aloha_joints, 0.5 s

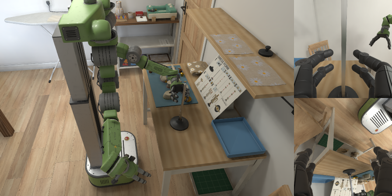R joints 89 -5 80 14 146 144 -91, 178 -568 121, 36 37 -86, -64 76 6, 126, tips 18 -74 147, 18 74 147, -18 74 147, -18 -74 147. L joints -16 2 60 8 122 -90 4, 506 -182 200, -1 -100 0, -100 1 -3, 41, tips 19 29 147, 18 -29 146, -18 -29 147, -18 29 146. Torso joints 767. Base. Camera 154 -1090 1049, 11 74 -67, 99 -14 1
[-0.286, 0.038, 1.052, 0.134, 2.130, -1.569, 0.076, 0.33, 0.019, 0.029, 0.147, 0.018, -0.029, 0.146, -0.018, -0.029, 0.147, -0.018, 0.029, 0.146, 1.557, -0.092, 1.403, 0.250, 2.551, 2.508, -1.589, 1.00, 0.018, -0.074, 0.147, 0.018, 0.074, 0.147, -0.018, 0.074, 0.147, -0.018, -0.074, 0.147, 0.767, 0.000, 0.000, 0.000]

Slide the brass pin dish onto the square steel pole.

[-0.152, 0.093, 1.028, 0.243, 1.891, -1.789, -0.148, 0.61, 0.019, 0.046, 0.147, 0.018, -0.047, 0.147, -0.018, -0.046, 0.147, -0.018, 0.047, 0.146, 1.557, -0.088, 1.398, 0.249, 2.553, 2.507, -1.588, 1.00, 0.018, -0.074, 0.147, 0.018, 0.074, 0.147, -0.018, 0.074, 0.147, -0.018, -0.074, 0.147, 0.767, 0.000, 0.000, 0.000]
